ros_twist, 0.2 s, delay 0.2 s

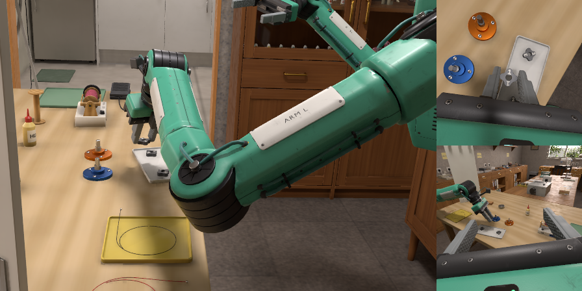R 641 -214 1079, 37 93 -7, 92 -36 17, 110. L 677 187 837, 45 -26 -86, -51 -86 -1, 29. Camera -66 1156 1285, 46 -81 -36, -86 -51 5

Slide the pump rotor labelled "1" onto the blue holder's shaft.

right_twist: {linear: {x: 0.000, y: 0.000, z: 0.000}, angular: {x: 0.00, y: 0.00, z: 0.00}}
right_gripper: {position: 0.110}
left_twist: {linear: {x: 0.060, y: 0.101, z: 0.028}, angular: {x: 0.01, y: -0.03, z: -1.31}}
left_gripper: {position: 0.000}
